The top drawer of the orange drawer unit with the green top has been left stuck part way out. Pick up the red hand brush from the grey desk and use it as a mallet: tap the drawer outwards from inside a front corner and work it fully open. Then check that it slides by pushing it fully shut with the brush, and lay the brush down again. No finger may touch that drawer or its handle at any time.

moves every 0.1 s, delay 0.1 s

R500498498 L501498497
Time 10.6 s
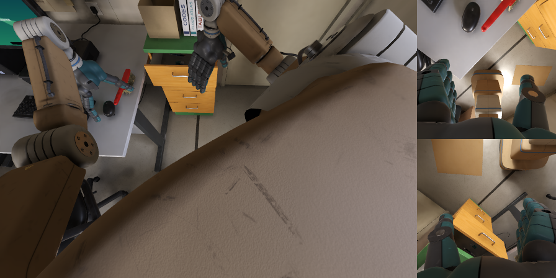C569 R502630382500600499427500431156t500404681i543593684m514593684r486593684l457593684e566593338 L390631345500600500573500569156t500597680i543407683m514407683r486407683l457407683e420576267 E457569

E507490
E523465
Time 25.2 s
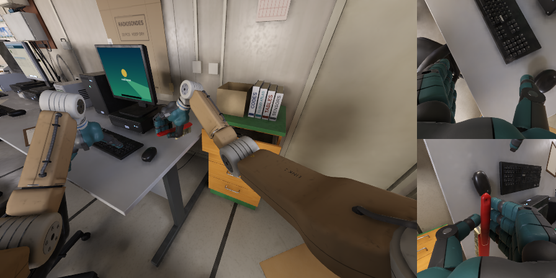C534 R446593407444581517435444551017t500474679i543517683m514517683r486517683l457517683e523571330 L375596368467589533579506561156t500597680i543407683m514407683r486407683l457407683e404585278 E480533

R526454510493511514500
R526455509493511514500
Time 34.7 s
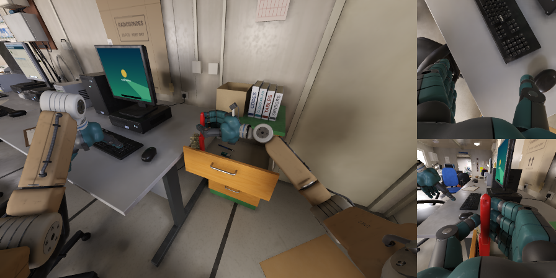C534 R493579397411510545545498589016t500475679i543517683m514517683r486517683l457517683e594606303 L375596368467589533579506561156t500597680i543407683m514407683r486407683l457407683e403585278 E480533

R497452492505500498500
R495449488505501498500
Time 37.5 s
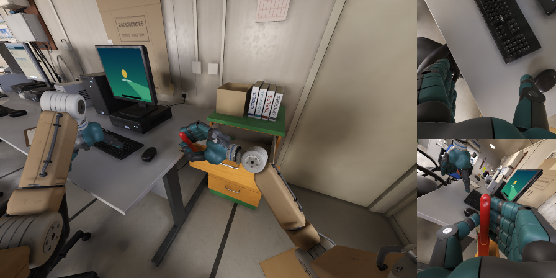C534 R479583369413507549537445575016t500474680i543516683m514516683r486516683l457516683e579625284 L375597368467589533579506561156t500597680i543407683m514407683r486407683l457407683e404585279 E480533

R518502535506501497500
R518502535506501497500
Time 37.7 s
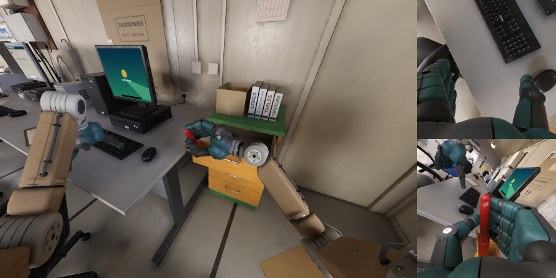C534 R482584377413507549536442573016t500474680i543516683m514516683r486516683l457516683e584621289 L375597368467589533579506561156t500597680i543407683m514407683r486407683l457407683e403585279 E480533

R517502535506501497500
R517502535507501497500
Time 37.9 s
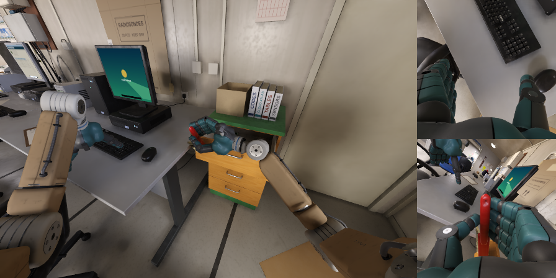C534 R486585385413507549536440572016t500474680i543516683m514516683r486516683l457516683e588617293 L375596368467589533579506561156t500597680i543407683m514407683r486407683l457407683e403585279 E480533

R517503535507501497500
R517503535506501497500
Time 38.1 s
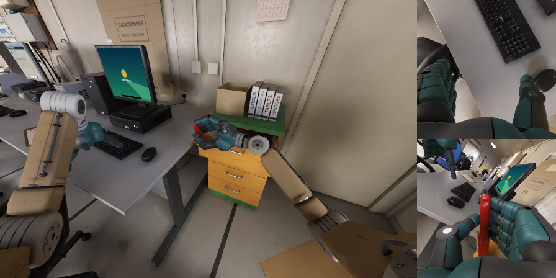C534 R490585392413506549535438570016t500474680i543516683m514516683r486516683l457516683e589614296 L375596368467589533579506561156t500597680i543407683m514407683r486407683l457407683e403585279 E480533

R516502534506501497500
R515502530506501497500
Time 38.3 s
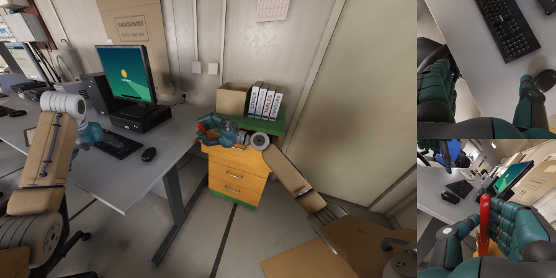C534 R493587400413506549534435568016t500474680i543516683m514516683r486516683l457516683e590611300 L375596368467589533579506561156t500597680i543407683m514407683r486407683l457407683e403585278 E480533

R513501525
R509499518504501498500
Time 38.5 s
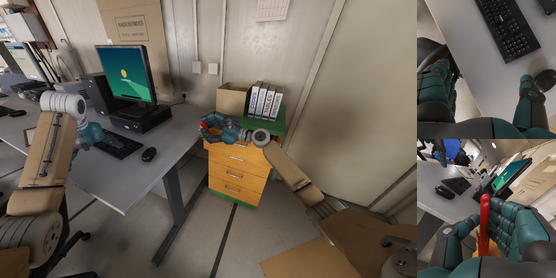C534 R496588407413506550534433567016t500474680i543516683m514516683r486516683l457516683e590608303 L375596368467589533579506561156t500597680i543407683m514407683r486407683l457407683e403585278 E480533

R506499513504501498500
R505499511
